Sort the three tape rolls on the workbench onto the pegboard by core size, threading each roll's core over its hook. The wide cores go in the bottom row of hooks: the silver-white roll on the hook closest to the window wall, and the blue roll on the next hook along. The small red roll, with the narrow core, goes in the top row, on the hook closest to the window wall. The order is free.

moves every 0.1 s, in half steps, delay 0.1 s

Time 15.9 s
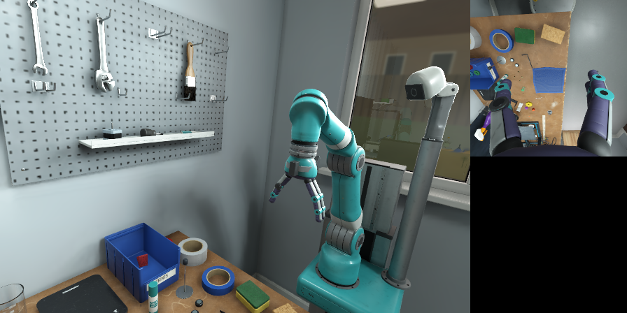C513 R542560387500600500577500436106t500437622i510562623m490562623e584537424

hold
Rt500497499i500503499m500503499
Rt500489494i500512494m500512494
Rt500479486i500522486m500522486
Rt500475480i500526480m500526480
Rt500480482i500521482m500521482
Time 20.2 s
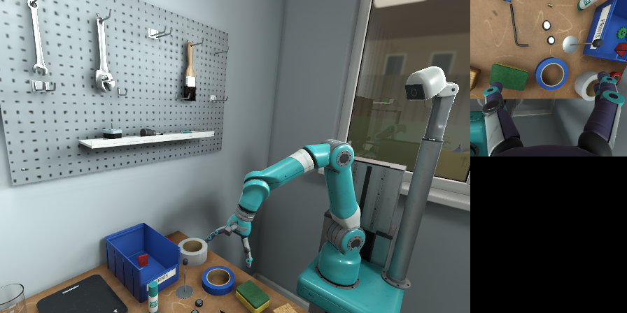C513 R503617418468595496419475554106t500426616i510573617m490573617e579537435

R484542528477558507500
R486540528477558507500
R488540529477556509500
R490542529477554509500
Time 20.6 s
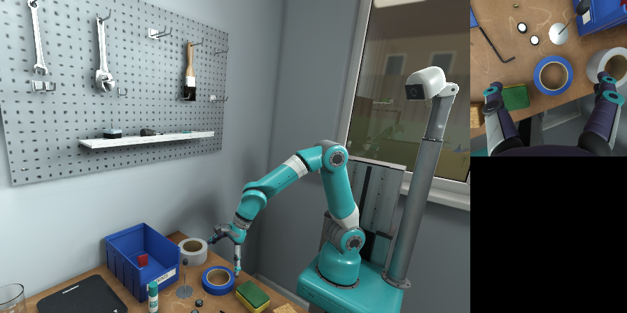C513 R499626424461592495451484586106t500426616i510573617m490573617e575538436

R490542529477550507500
R493542523481542505500
R496542518487532504500
R496534512492520503500
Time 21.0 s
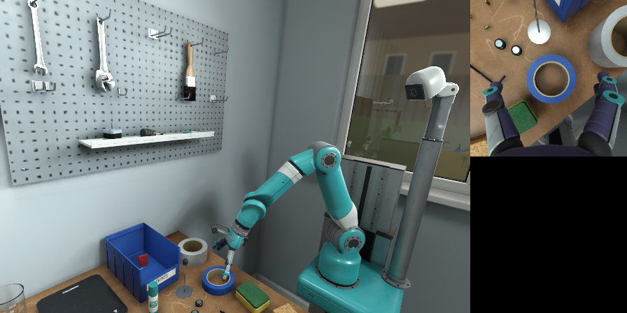C513 R497635429455589495483497599106t500426616i510573617m490573617e570541437

R499526506496510501500
R500516502498504502500
R500508500
hold
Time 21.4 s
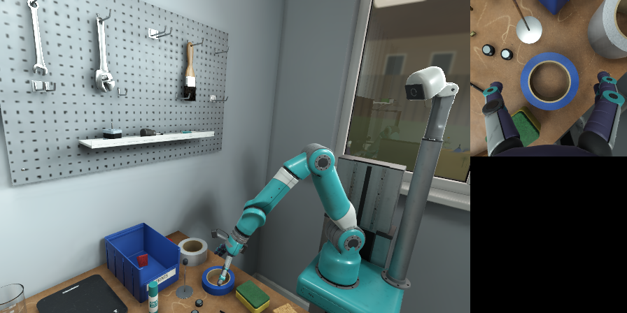C513 R497640430453588495491500600106t500426616i510573617m490573617e568542437

hold
hold
R500510500
R500520500
R500532502
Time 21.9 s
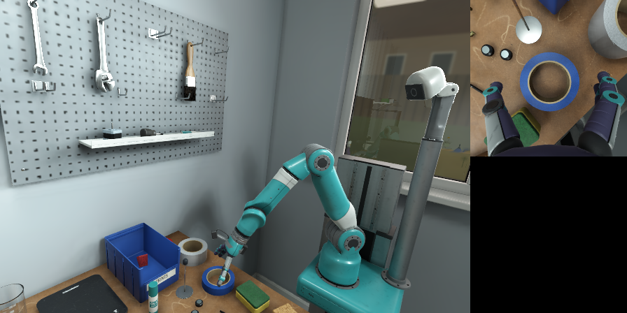C513 R497642430453588495490500600106t500426616i510573617m490573617e566543437

R502538502
R502538502
R504530501
R502518500500500500500
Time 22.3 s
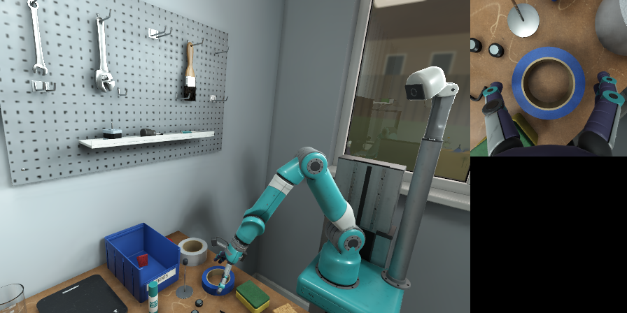C513 R497650431453588496491500600106t500426616i510573617m490573617e561546436

R502508500
hold
hold
hold
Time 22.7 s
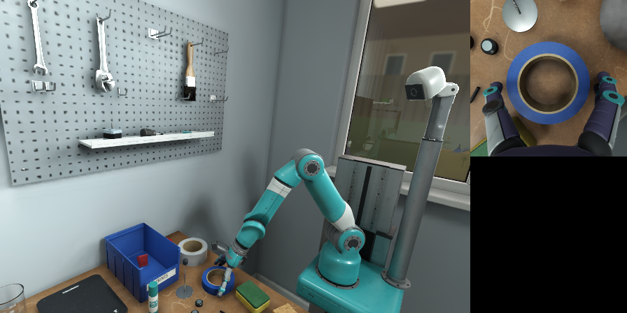C513 R497651431453588496491500600106t500426616i510573617m490573617e561546436

Rt500508505i500491505m500491505
Rt500512507i500487506m500487506
hold
Rt500511503i500490503m500490503
hold
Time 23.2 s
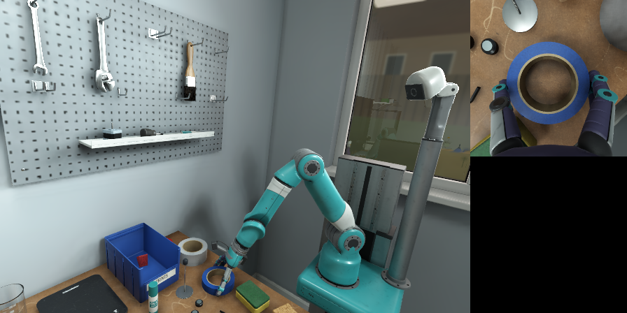C513 R497651431453588496491500600106t500437622i510560623m490561623e561546436

Rt500501500i500494502m500493502
Rt500510504i500487504m500485504
Rt500522506i500479505m500478505
Rt500524506i500482504
Rt500529506i500480501m500478502
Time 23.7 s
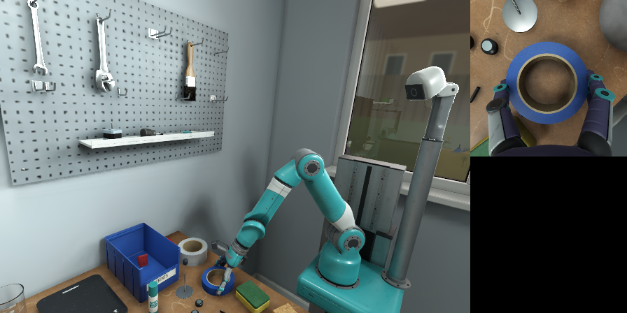C513 R497651431453588496491500600104t500438622i510556624m490557624e561546436

hold
R498502498t500528506i500480502
Rt500527506m500477503
hold
R500498502t500524506i500480503m500478504
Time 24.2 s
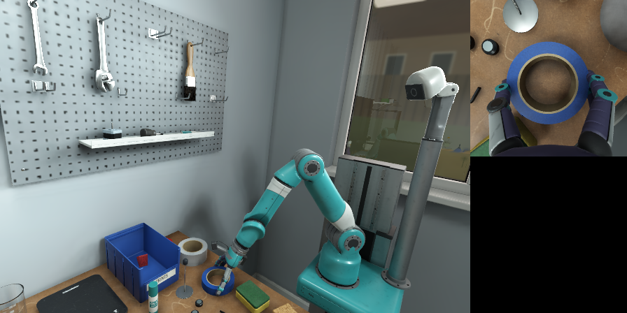C513 R497651430453588496491500600104t500439623i510556623m490558623e561546436

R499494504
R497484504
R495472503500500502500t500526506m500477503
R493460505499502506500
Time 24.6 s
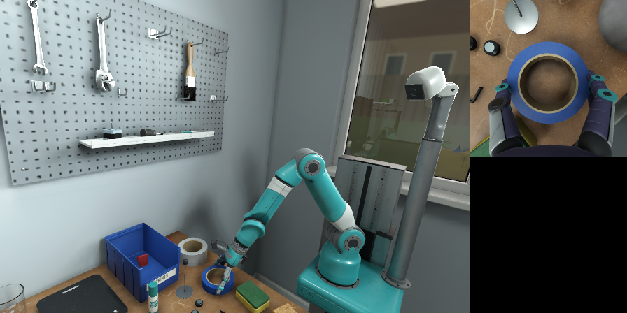C513 R497649431453588496491500600105t500438623i510556623m490558623e563545437

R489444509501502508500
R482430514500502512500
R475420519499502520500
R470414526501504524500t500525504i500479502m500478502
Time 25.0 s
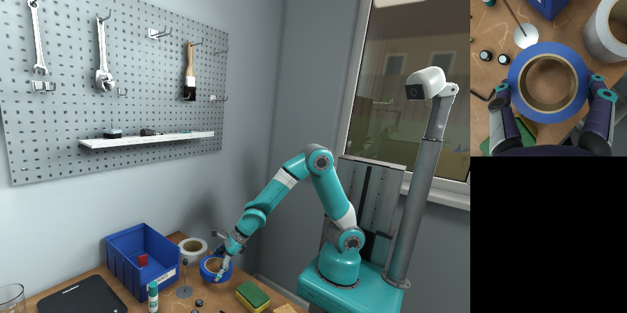C513 R494636433446584496492500600081t500451627i510547625m490546625e571540438

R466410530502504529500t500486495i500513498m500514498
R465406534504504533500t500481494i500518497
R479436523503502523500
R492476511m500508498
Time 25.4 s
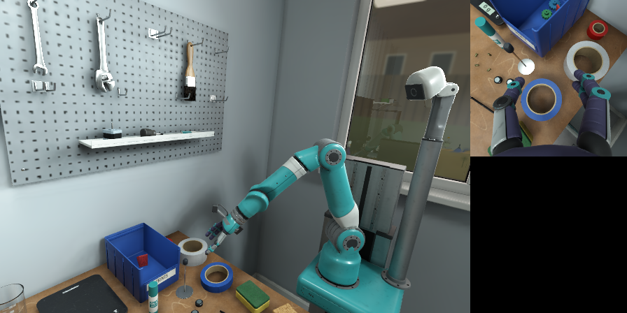C513 R487616439430571499495497600089t500448624i510551625m490551625e580537440

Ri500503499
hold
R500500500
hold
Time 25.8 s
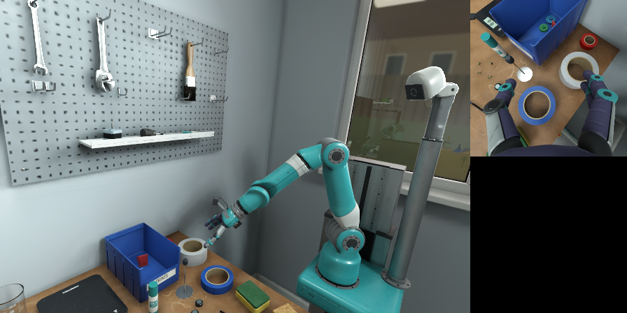C513 R486615439429570499495496600098t500444622i510555623m490555623e580537440

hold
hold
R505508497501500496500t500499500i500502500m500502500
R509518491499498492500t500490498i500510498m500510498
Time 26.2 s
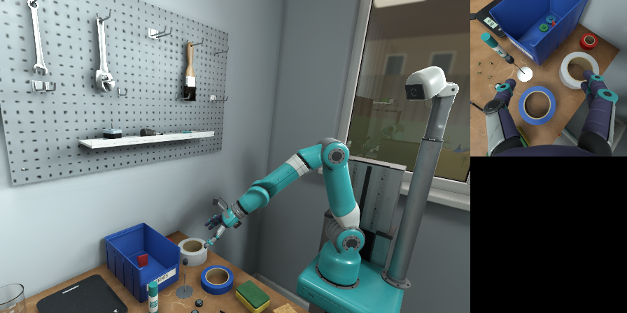C513 R486616439430571499495496600099t500443622i510556623m490556623e580537440

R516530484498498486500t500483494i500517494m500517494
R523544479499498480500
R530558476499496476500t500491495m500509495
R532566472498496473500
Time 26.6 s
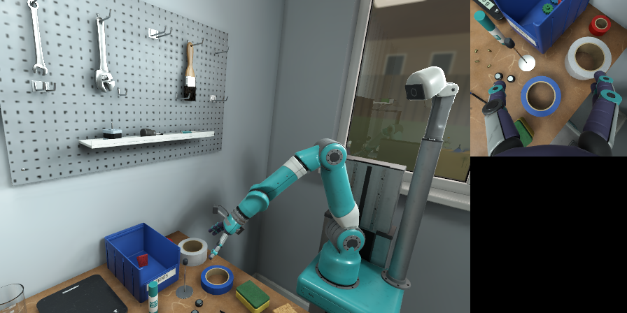C513 R491625435440580497493498600106t500427617i510571618m490571618e576538439

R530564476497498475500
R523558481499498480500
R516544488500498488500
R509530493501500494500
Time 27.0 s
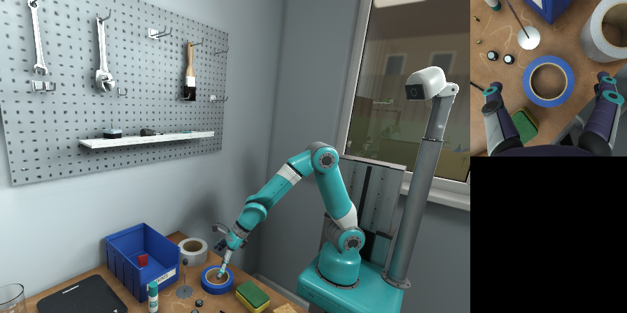C513 R497637431452588496491500600106t500426616i510573617m490573617e570541438

R505516497500500498500
R500508498
hold
R500500500
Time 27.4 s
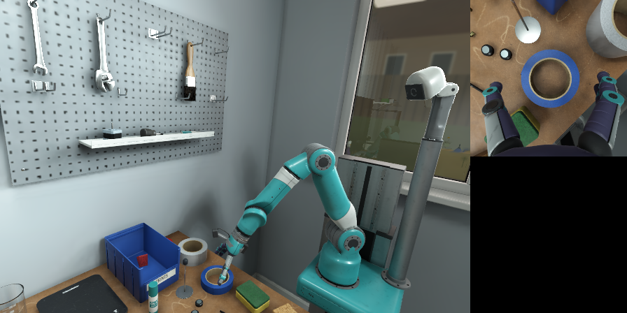C513 R497640431453588496491500600106t500426616i510573617m490573617e568542437

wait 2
R498510500
R498520502
R495532503
R495540503
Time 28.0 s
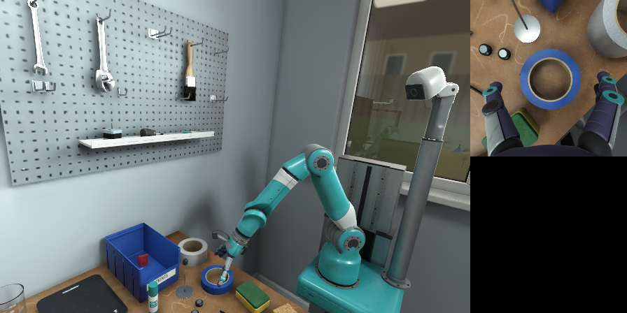C513 R497643431453588496491500600106t500426616i510573617m490573617e565543437

R498538502
R500532502500502500500
R500520502
R500510502
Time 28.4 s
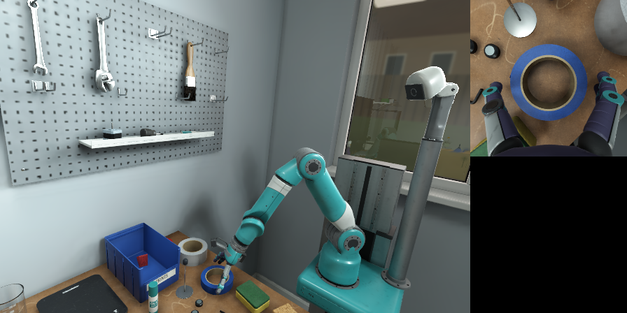C513 R496650431453588496492500600106t500426616i510573617m490573617e560546437

hold
hold
hold
Rt500508505i500491505m500493505
Rt500511507i500487506m500489507
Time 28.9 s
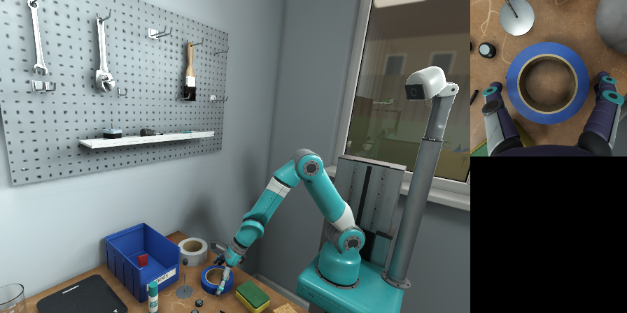C513 R496651432453588496492500600106t500427616i510572618m490572617e560547437

Rt500511506m500489506
Rt500511503i500489502m500487503
Rt500509501i500493501m500494501
Rt500501500i500499501m500499501
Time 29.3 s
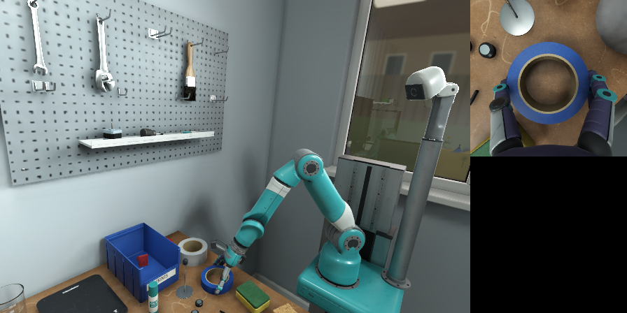C513 R496651432453588496492500600106t500439622i510558623m490560623e560547437

Rt500504502i500493503m500494503
Rt500514505i500484504m500484505
Rt500523506i500478504m500478505
Ri500481503m500481504
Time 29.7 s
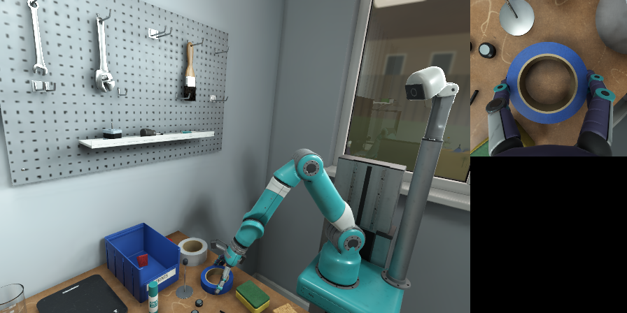C513 R496651432453588496492500600104t500438622i510556624m490557624e560547437

Rt500528506i500478502m500479502
hold
hold
Rt500527506
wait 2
R500496502
R498490502
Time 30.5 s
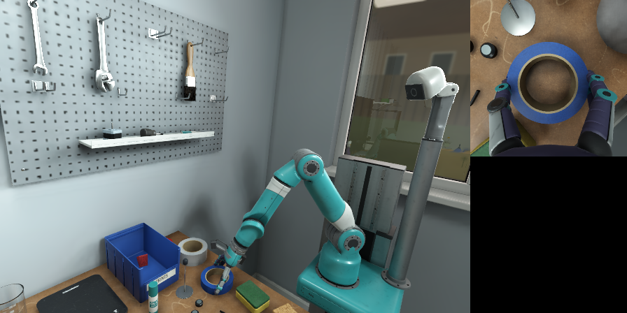C513 R496650431453588496492500600104t500439623i510556623m490558623e560546437

R495478503
R495466505500500502500
R491448507501502508500
R486434510500502512500
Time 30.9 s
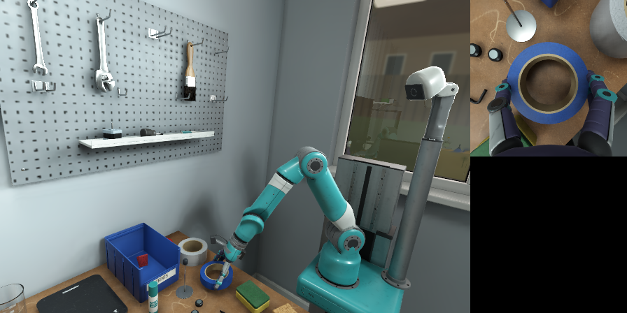C513 R495643432451587496492500600104t500439623i510556623m490558623e565543437

R479424517500504518500
R475416523499504522500
R470408526500504528500
R468404530502506533500
